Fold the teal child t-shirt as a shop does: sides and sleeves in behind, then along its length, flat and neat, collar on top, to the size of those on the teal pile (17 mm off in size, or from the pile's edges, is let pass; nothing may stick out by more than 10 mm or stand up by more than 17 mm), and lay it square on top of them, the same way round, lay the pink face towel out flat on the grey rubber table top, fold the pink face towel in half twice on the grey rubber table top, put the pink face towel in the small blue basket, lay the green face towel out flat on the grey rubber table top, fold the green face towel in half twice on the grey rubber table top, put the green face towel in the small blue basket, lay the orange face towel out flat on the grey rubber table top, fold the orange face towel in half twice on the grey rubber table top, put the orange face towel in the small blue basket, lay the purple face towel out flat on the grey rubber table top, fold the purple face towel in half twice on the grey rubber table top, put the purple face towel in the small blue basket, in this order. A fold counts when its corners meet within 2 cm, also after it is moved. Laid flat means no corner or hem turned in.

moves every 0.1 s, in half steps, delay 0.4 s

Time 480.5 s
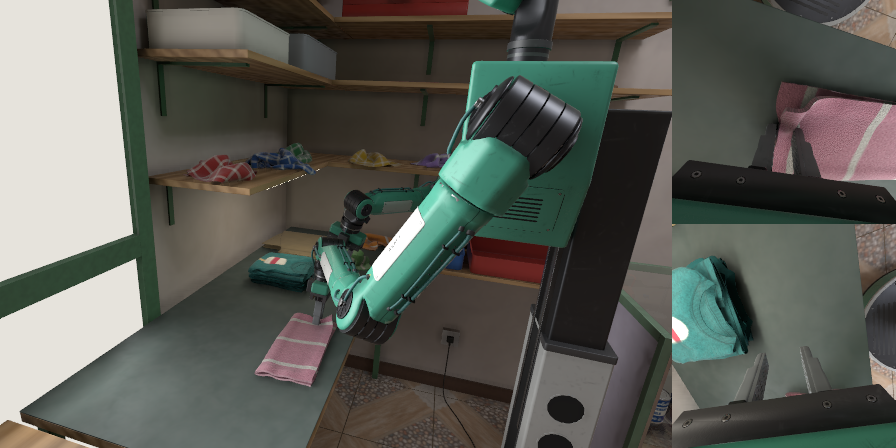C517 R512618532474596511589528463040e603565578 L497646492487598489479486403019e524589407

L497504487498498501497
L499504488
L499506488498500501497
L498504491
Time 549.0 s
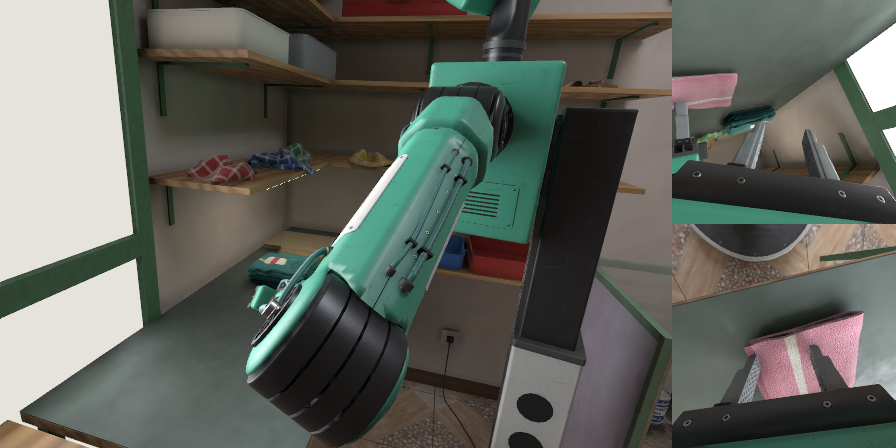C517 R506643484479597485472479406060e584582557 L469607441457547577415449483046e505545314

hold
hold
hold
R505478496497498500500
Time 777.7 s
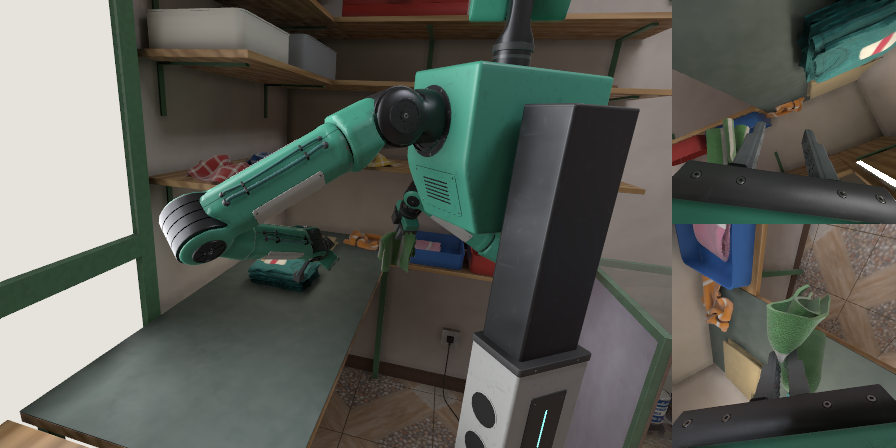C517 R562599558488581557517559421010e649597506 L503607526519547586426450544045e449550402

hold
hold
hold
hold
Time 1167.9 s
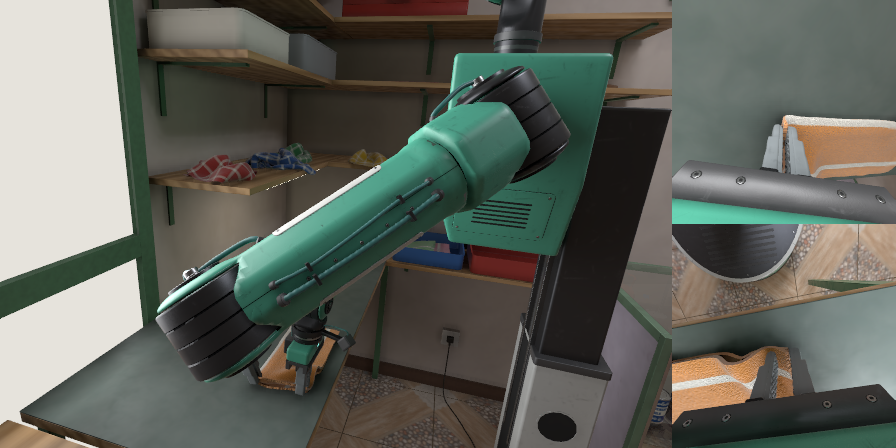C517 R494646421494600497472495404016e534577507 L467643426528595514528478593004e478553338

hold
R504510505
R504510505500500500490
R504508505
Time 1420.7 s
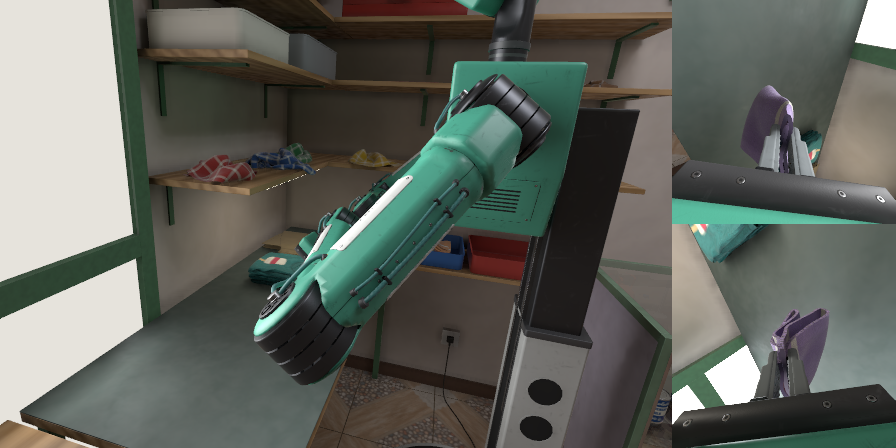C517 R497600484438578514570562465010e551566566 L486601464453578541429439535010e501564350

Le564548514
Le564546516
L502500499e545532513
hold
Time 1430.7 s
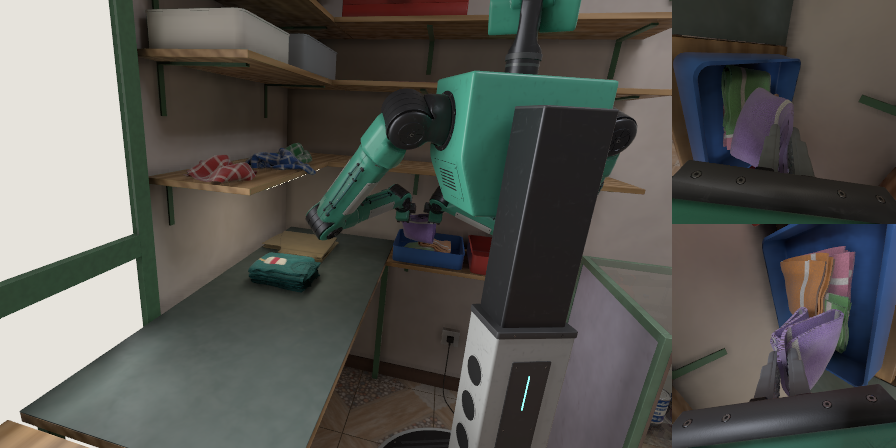C517 R608598623508556583484583446010e681591531 L587599630538555574516417554010e501578523

hold
hold
R508500519504500499500 L506500521503500500500
R514502545 L516504546504500499500
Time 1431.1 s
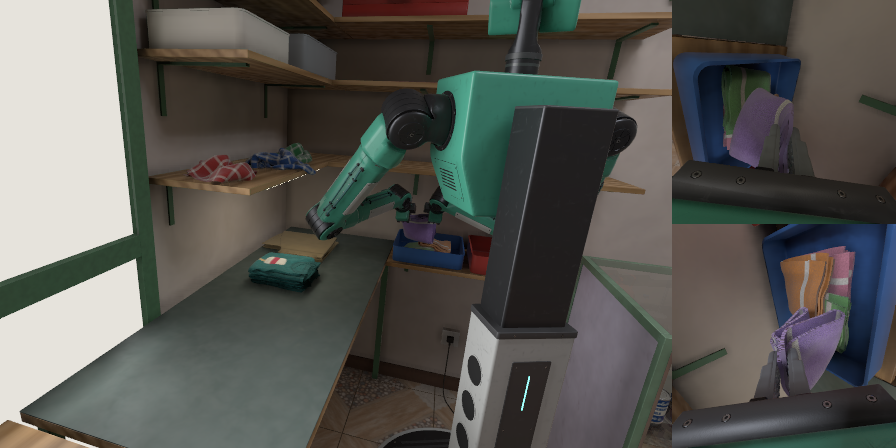C517 R608598623508556583484583446010e681591531 L587599630538555574516417554010e501578523

R523506568504500499500 L523508568504500499500
R527508580504500499500 L525512582504500499500
R528504585e506472546 L528510588
R527502583 L527510583
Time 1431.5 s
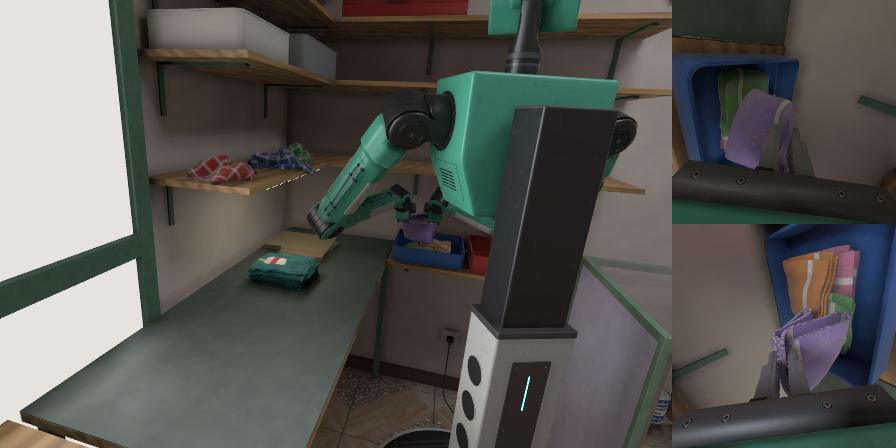C517 R609598626508554584484584447010e681591531 L588599633538554575515417553010e502577524

R526504576500500500500 L523512576
R523506566497500502500 L519514566497500502500
R518508549492500503500 L514516550492500503500
R513510533490500503500 L507520532488500504500e538474539
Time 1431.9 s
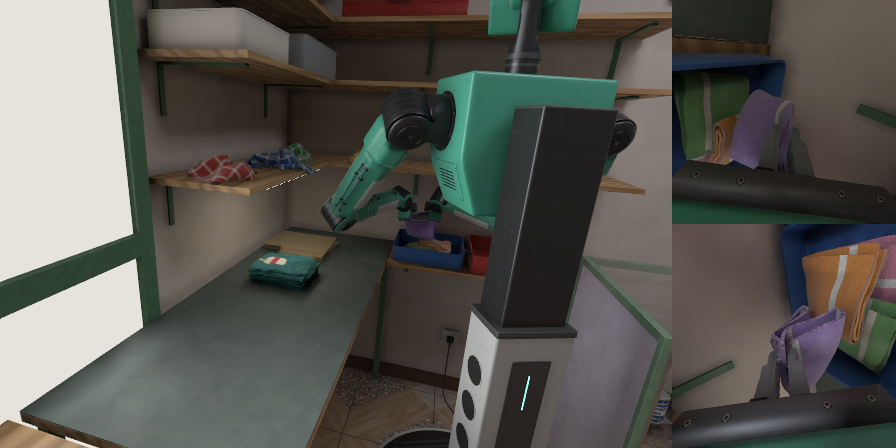C517 R614600644509553584485585449010e682587539 L594602652539553576515415551010e512574535

R502516506484500505500 L498526504484500505500
R495520481481500508500 L491530482481500508500
R492526463479500506500 L485534464479498509500
R490528455478502507500 L483534455476498508500
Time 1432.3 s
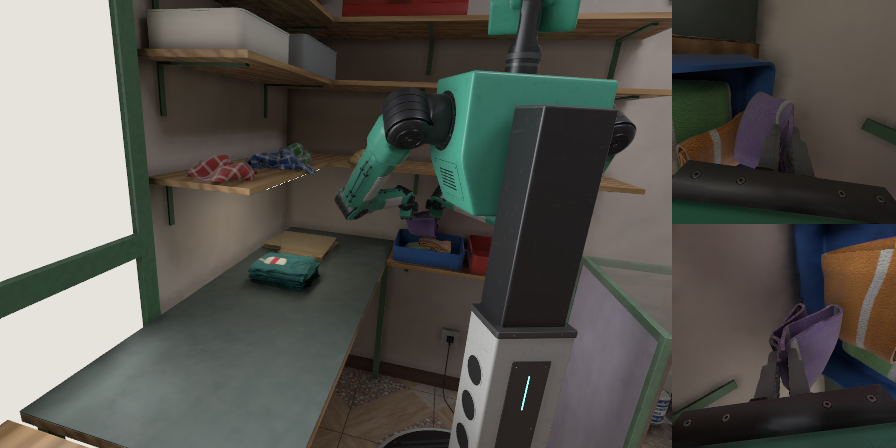C517 R618602658508557582484582445010e681581547 L598606665539556573516418555010e523568547

R489528453478502507500 L483536452476500508500
R488530451479500506500 L482538454479500509500
R489530453479500506500 L480540452479500509500
R490530455481500505500 L482538454479498506500
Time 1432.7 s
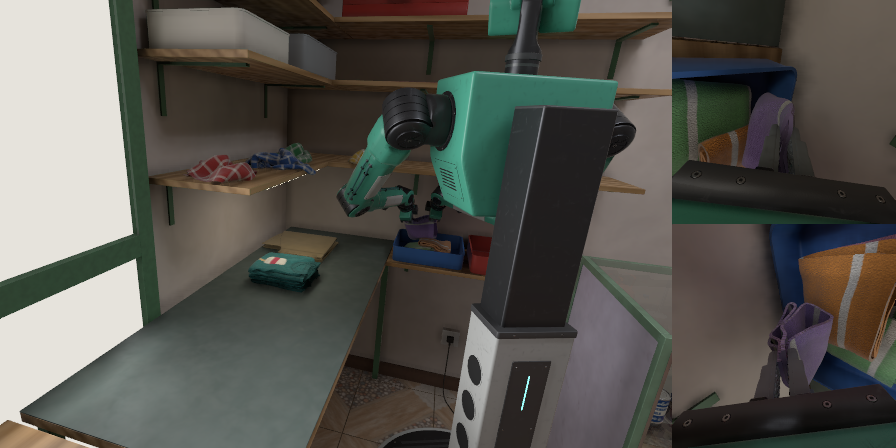C517 R617608654505568573481573434010e680581548 L597612661536567564519427566010e524566550

R492522463485500504500 L485530464484498505500
R495514474490502503500 L488522474489500506500
R499506483494502502500 L491512485494500505500
hold
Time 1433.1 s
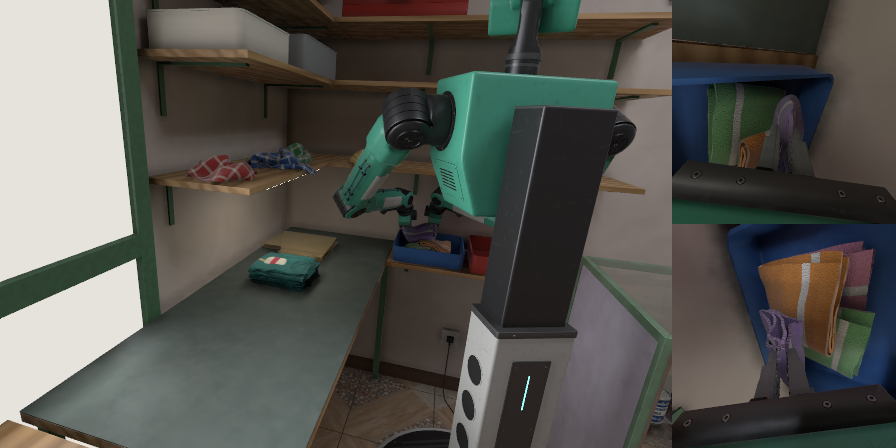C517 R614615645502578562478561424010e678584545 L594620652533578553523439576010e521567548

hold
hold
hold
hold
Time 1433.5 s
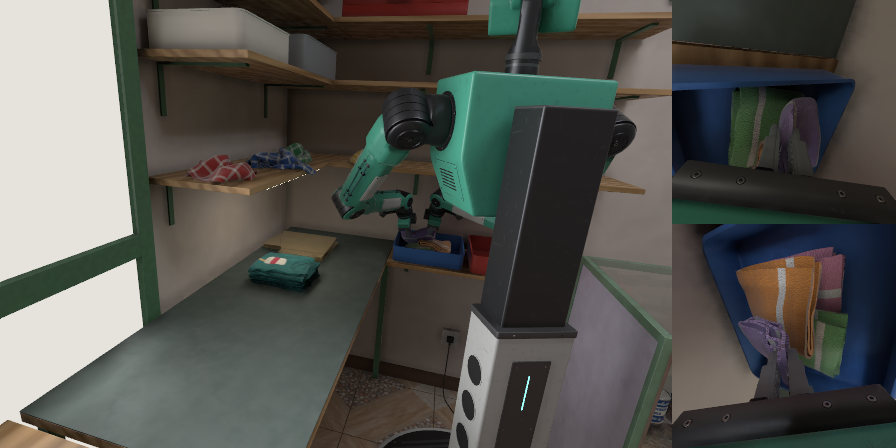C517 R613618641500582557476556420010e677585543 L593623648532582548524444579010e520567547

R499500493496500501500 L494508492495498504500
R499504488491500502500 L492514486489498506500
R498508484487500503500 L491518482485498507500
R495512481484500505500 L488522479483498508500
R495516481482500506500 L487526477482498509500
R497516480481500505500 L490528477482500509500
R498512481485500504500 L491522482485500507500
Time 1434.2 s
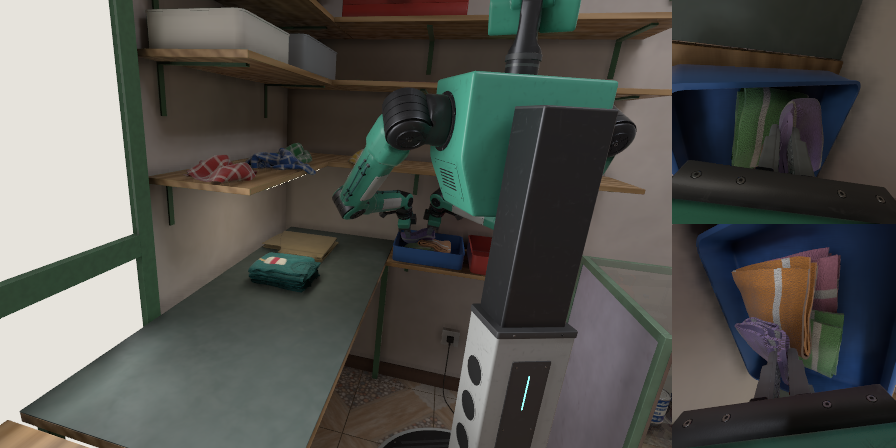C517 R613619641500583555476554419010e677585543 L593624647531583547524446581010e521567547

R499508486491502502500 L492516486488498504500
R500502490496502501500 L493510491
hold
R504496495498500501500
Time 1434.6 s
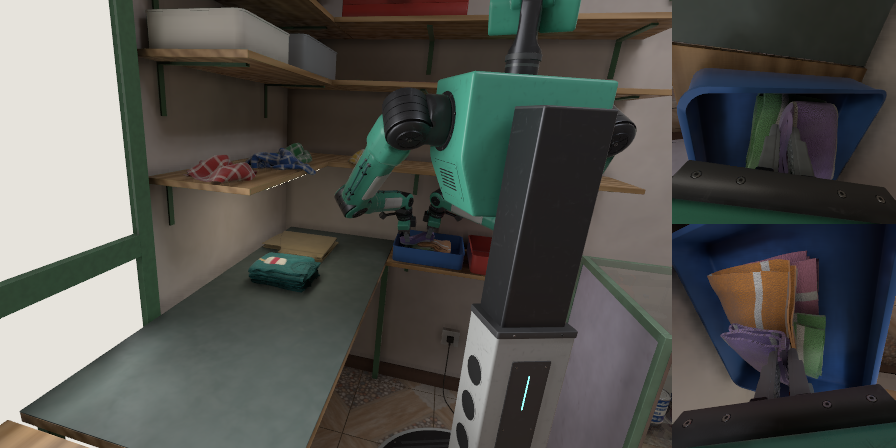C517 R611623637496590543475541412010e675585544 L592629643527590535526458587010e523566549

L494502495
hold
R502496496
R501498494 L494502495498500504500
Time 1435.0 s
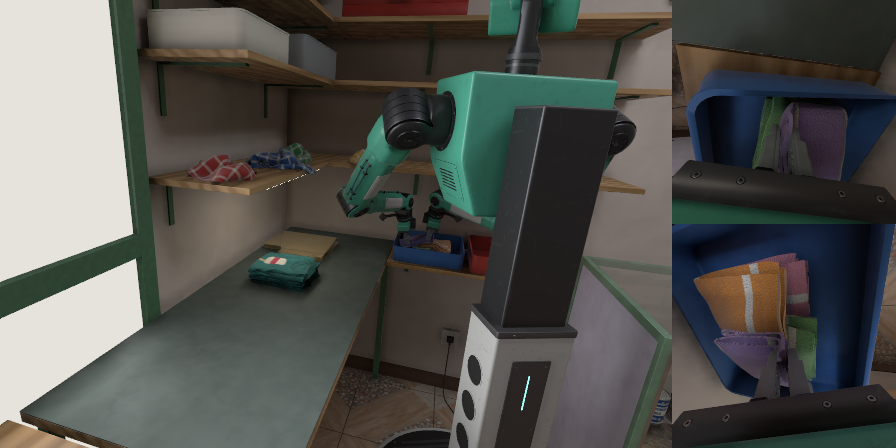C517 R611625636496592540474538411010e674585544 L591631642526591531526462589010e524566549

R499502496 L494502492
hold
R501498494 L496502495500500503500
L496500495
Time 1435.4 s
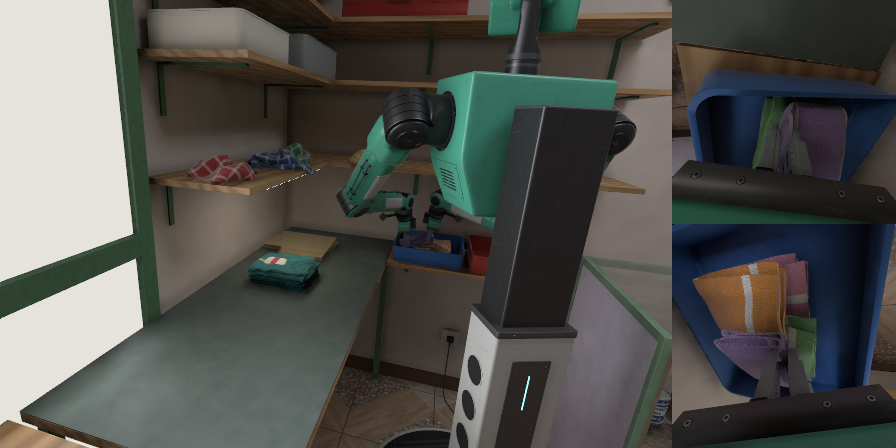C517 R611625636495592540474537411010e674585543 L591631642526592531526463589010e524566549

hold
hold
hold
hold
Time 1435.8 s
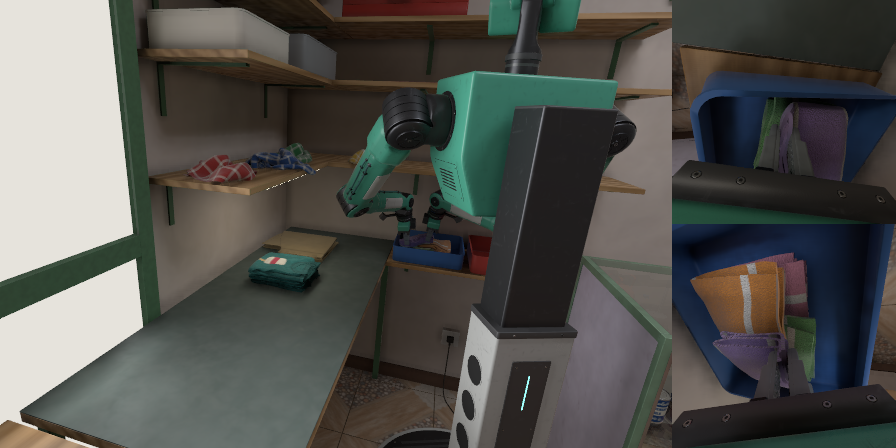C517 R611625636495592540474537411010e674585543 L591631642525592531527463589010e524566549

R499498493500500500510 L497502492497500500510
R499498488499500498524 L493502488499500498524
R496500482497500500500 L494502482497500500500
R492498481496500501507 L495498481496500501507
R494492479 L497490480
R495484481503500500500 L496484478500500500500
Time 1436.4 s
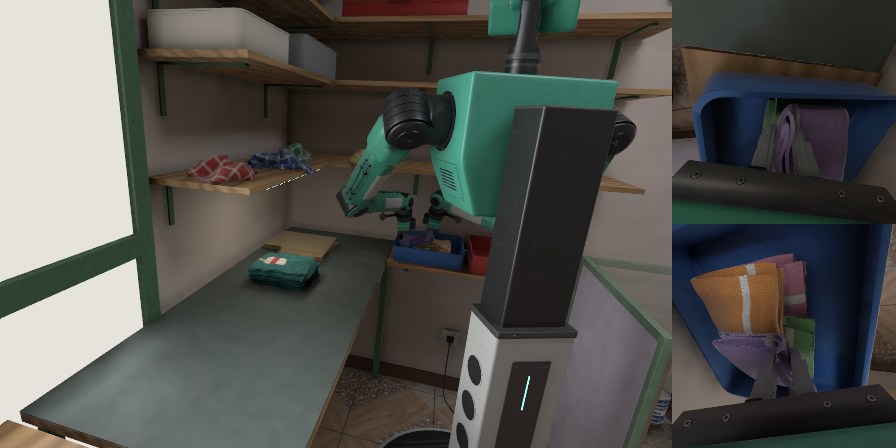C517 R611625635495592540474537411027e674585543 L591631641525592530527464589030e524566549

R496476485512500496500 L496478482510500497500
R496472488521500494500 L497472490522500493500
R497468490527500492500 L497466492528500491500
R501464492531500491500 L497460492531500491500
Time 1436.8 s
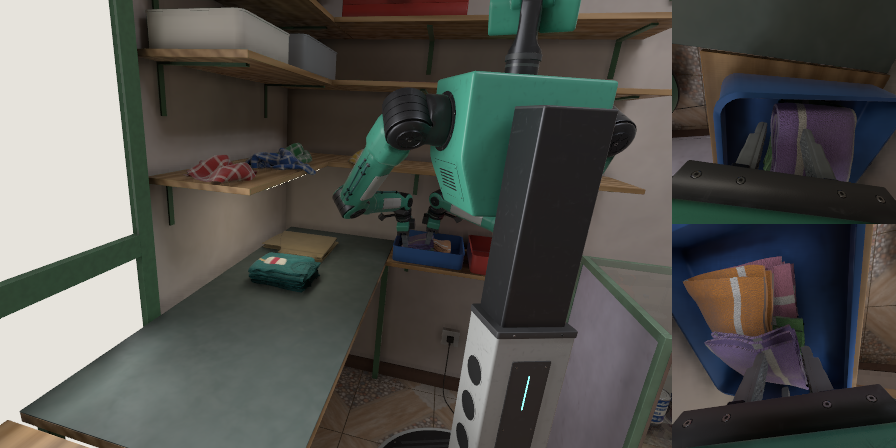C517 R610625631495592538474535410041e674586542 L589630637525593529527465590041e521567548

R506460488531500491500 L494450492531500491500
R511460484528500491500 L493444491529500492500
R509464485525500493500 L494450492525500493500
R507474487516500495500 L494462495516500495500
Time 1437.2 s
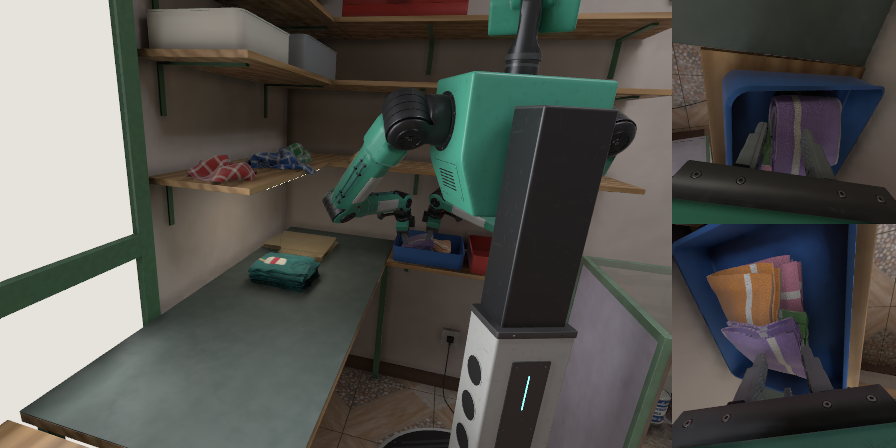C517 R609618629500585553476551418041e677588539 L588624635529585543524449583041e513569542

R504486492509500498500 L496480495508500497500
hold
hold
R502498499 L500498500
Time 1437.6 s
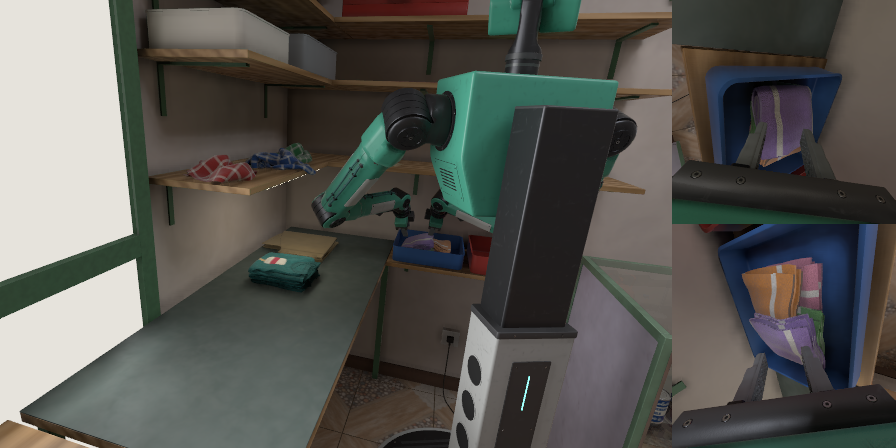C517 R610611626504574567479567428041e681589534 L587614634533574558521434572041e505571534

R502498499500500500493
R502506503
R505516509497500500500
R507524512497500500493
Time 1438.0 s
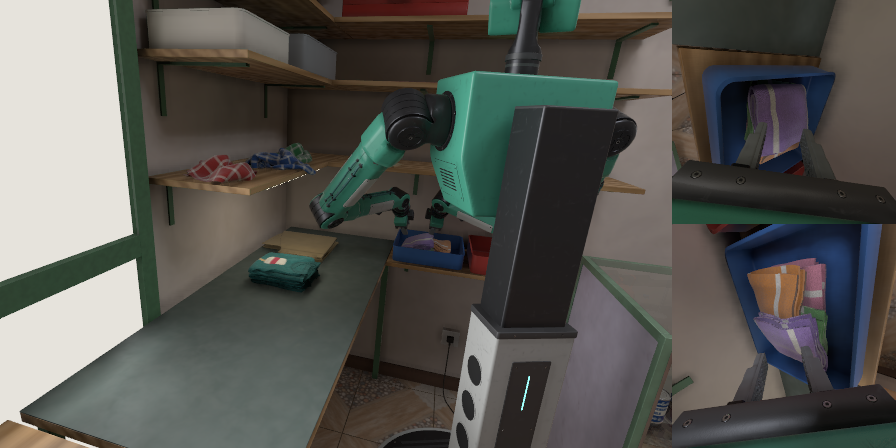C517 R611610626505571570479569431041e682590533 L587612633534572561520431570041e503572533

R507530515497500500500
R508534514497500502493
R507534512
R507536512498498501493
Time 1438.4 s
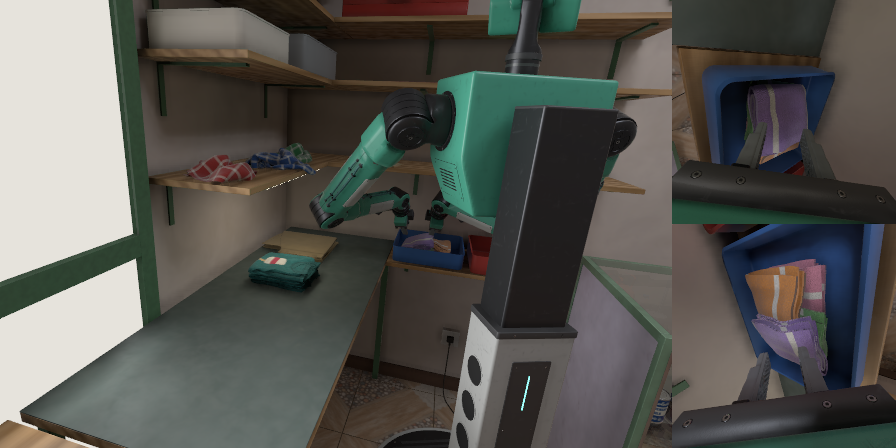C517 R611612627505572569479569430034e682590534 L586612633534572561520431570041e503572533

R506534511
R505526506500500500495
R504518502
R503508500500500500497
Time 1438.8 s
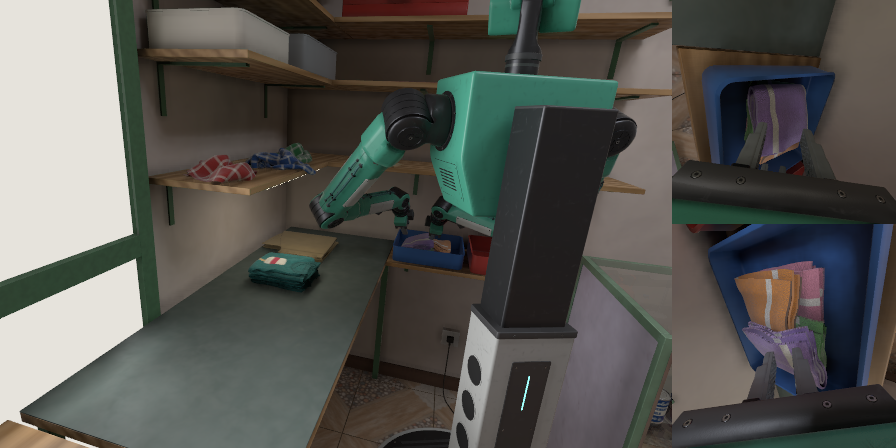C517 R613620631504573568479567429013e682590534 L587612633534572561520431570041e503572533

hold
hold
hold
hold
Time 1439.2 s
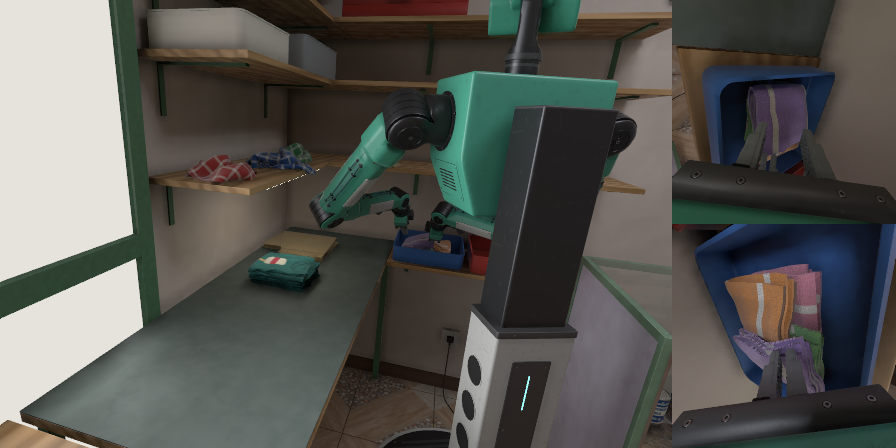C517 R614626632504573568479567429000e682590534 L587612634534572561520431570041e503572533

R499498498
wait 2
R500496497
hold
R500498497
hold
R500500497
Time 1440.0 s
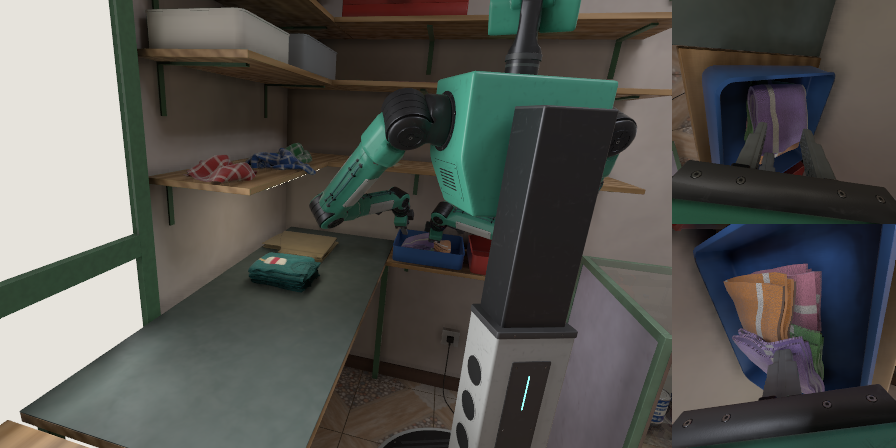C517 R613626633504574568479567429000e682590534 L586612633534572561520431570041e503572533

R502502499
R502506499
R502508499
R502508499
R503508500
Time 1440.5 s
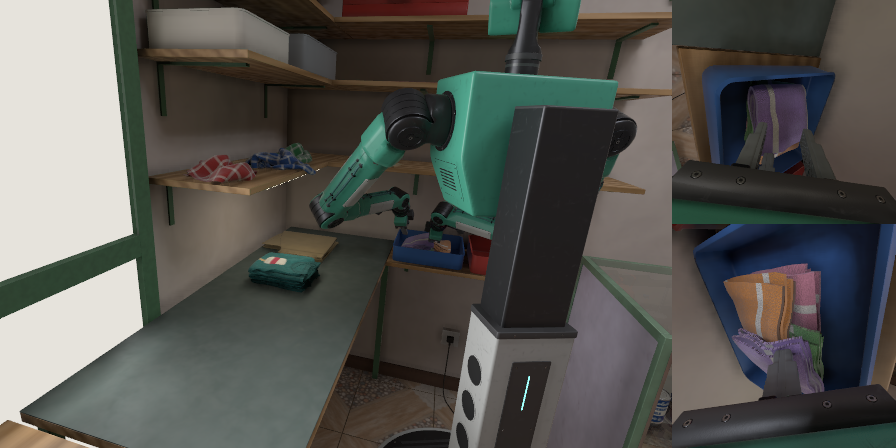C517 R613626632504574568479567429000e682590534 L586612633534572561520431570041e503572533

R503510500
R502510499
R502510499
R503508500
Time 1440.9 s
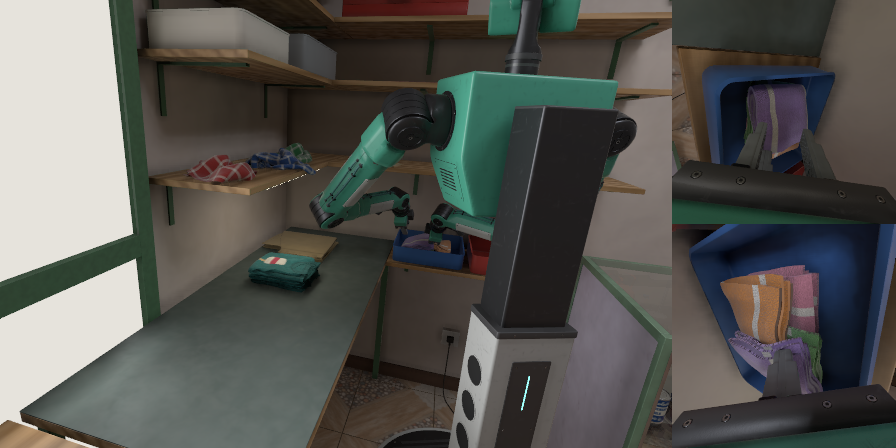C517 R614628633504574568479567429000e682590534 L586612633534572561520431570041e503572533

R502508499
R502506499
R502502499502500499500
hold
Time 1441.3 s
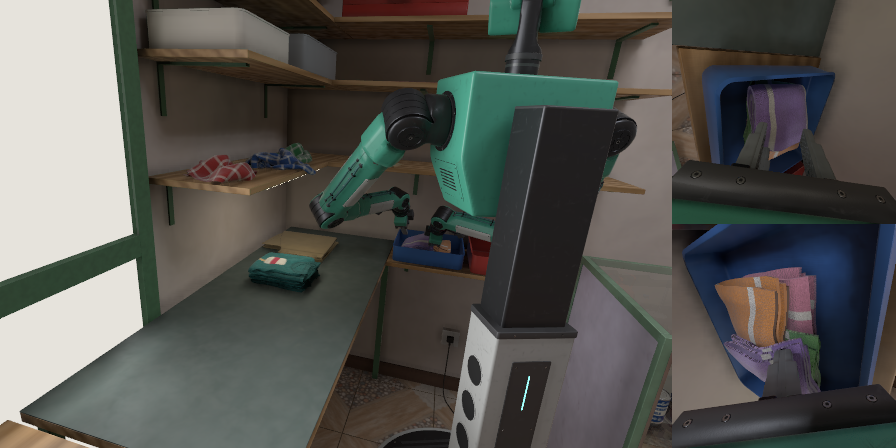C517 R614631633504574568479567429000e682590533 L587612633534572561520431570041e503572533

hold
hold
R500496497
R500490497
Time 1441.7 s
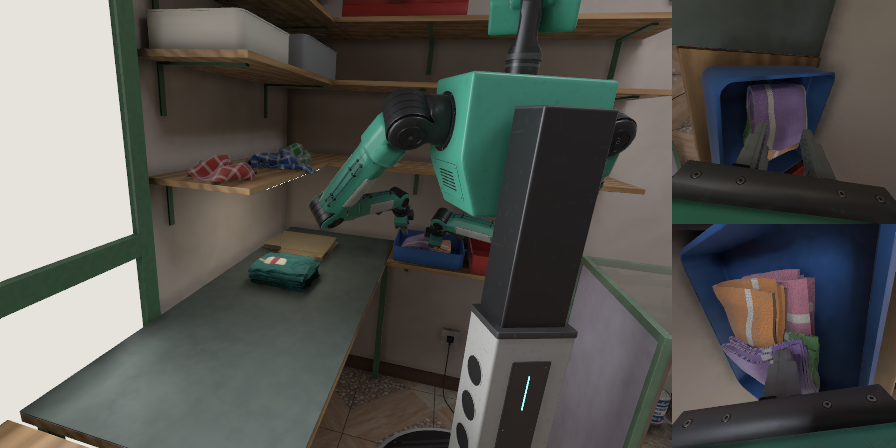C517 R614632633504573568479567429000e682590533 L587612633534572561520431570041e503572533

R500484497
R500480497498500501500
R500478497500502503508
R499474496
R498468491500500500513
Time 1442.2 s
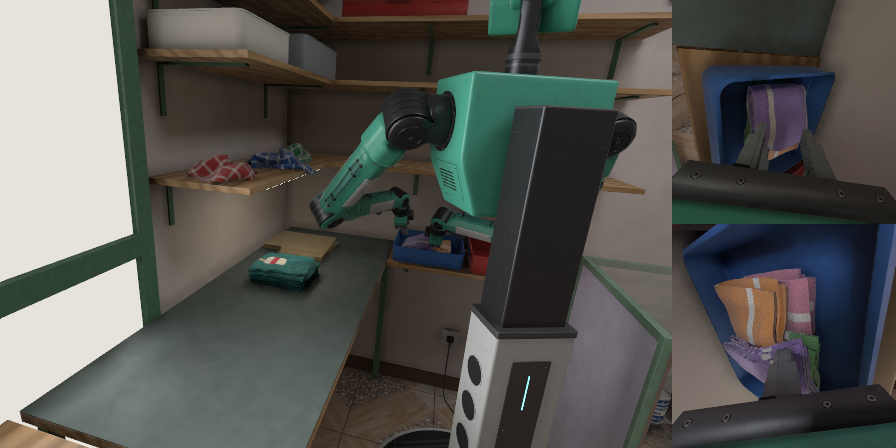C517 R614631633504573568480567429000e682590533 L586612633534572561520431570041e503572533

R499462488
R498458484500500500520
R497454477
R496454472500500500509e507496502
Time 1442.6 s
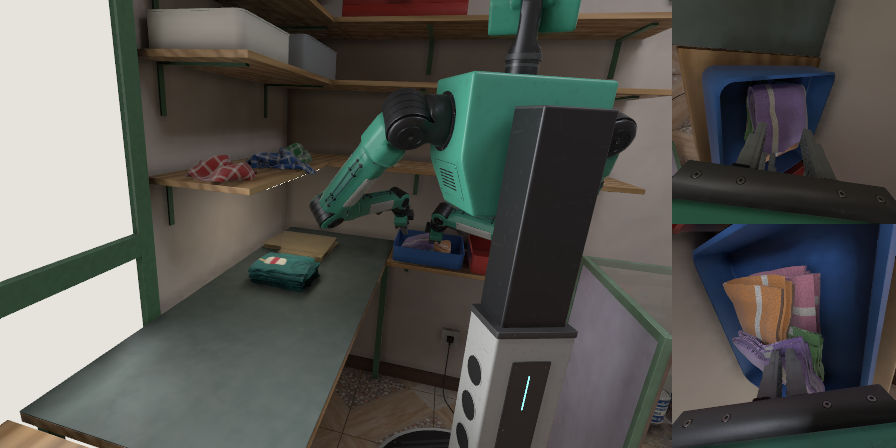C517 R614626632504573568478567429013e682590533 L587612634534572561520431570041e503572533

R496460475
R497470480
R497486487
hold
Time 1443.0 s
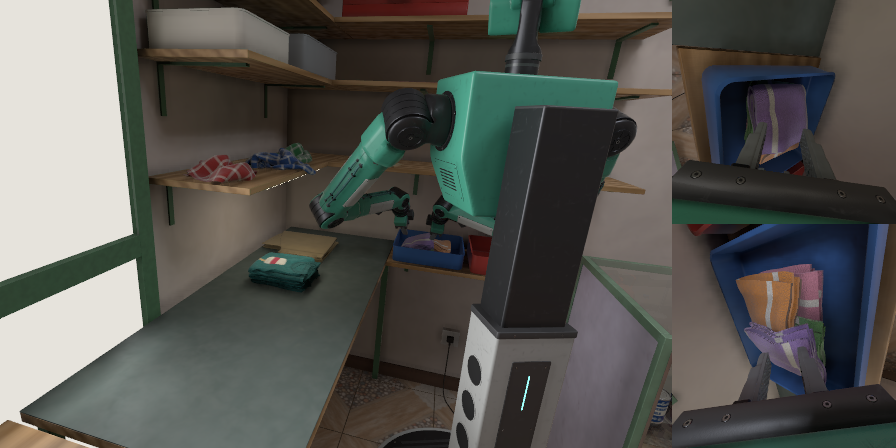C517 R613616628503574568479567429041e683590533 L587612634534572561520431570041e503572533

hold
R502498499
R502498499500500500493
R499506506
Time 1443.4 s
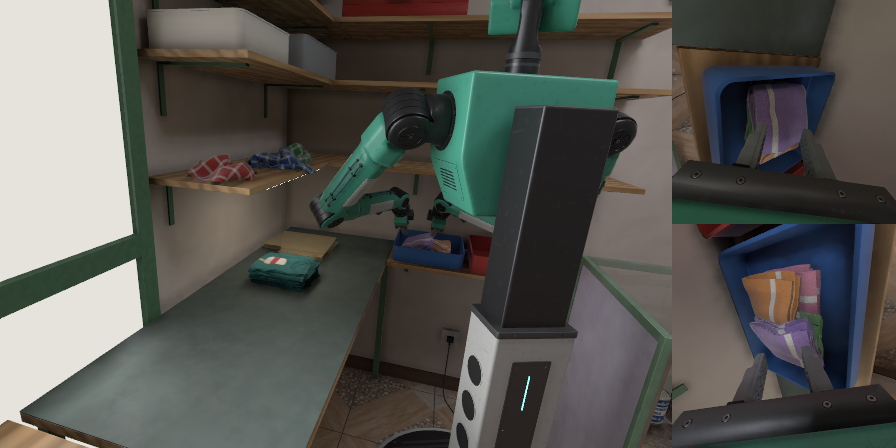C517 R612612625504574568479567429042e684590533 L586612633534572561520431570041e503571533

R496516511502500499493
R495526516
R495532519500500500493
R496536521
R495536519500498500493
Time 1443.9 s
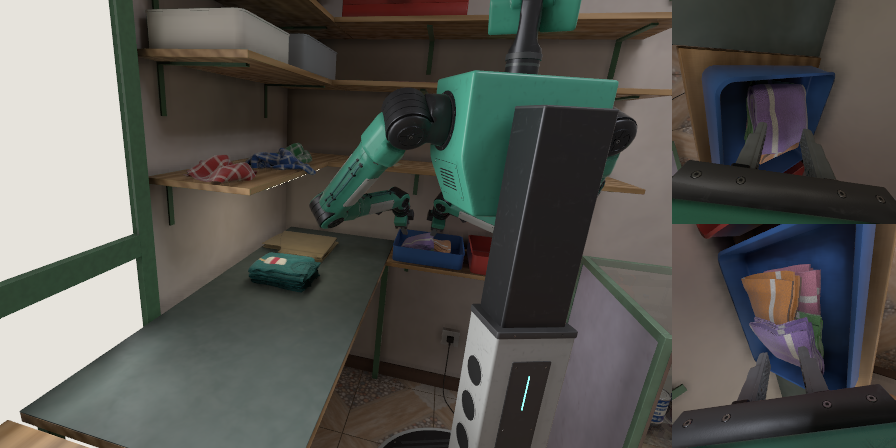C517 R612612626504574568479567429035e684590533 L587612633534572561520431570041e503571533

R495532516
R497530512501500502495
R501524507
R501518502500500500497
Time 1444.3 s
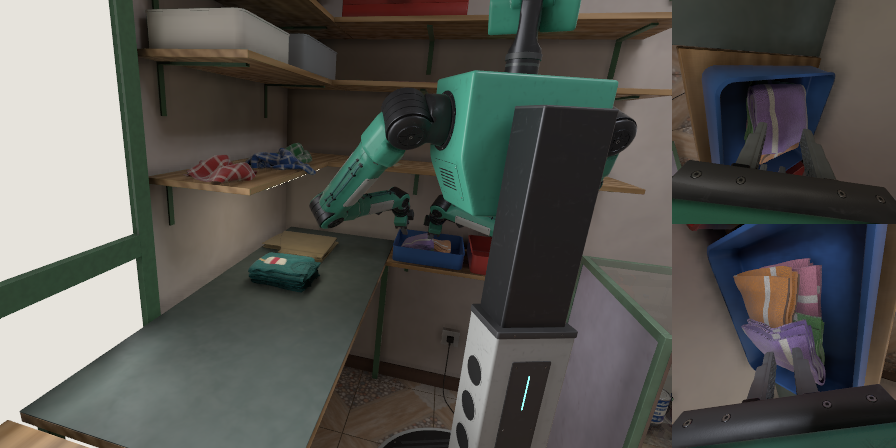C517 R611620630504574568479567429021e681589534 L586612634534572561520431570041e503571533

R502512499
R504508499
R510504500
R513502500
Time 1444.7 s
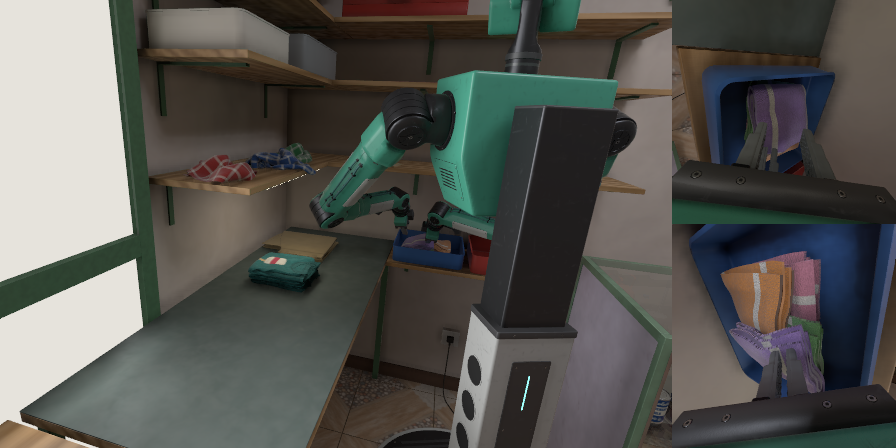C517 R610626633504573568479567429007e679589535 L586612634534572561520431570041e503571533

R512500499
R510500497
R506498498
hold
